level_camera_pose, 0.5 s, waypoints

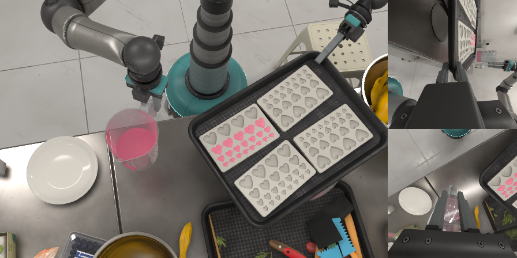R -80 932 405, 0 100 0, 93 0 -38, 22. L 377 1047 594, -64 37 -67, -25 -93 -27, 17. Camera 1198, 2 94 34, 100 -2 0
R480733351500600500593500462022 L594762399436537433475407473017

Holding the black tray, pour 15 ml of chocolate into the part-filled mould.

R505719348514599510569498428000 L594762399435537434475407473014
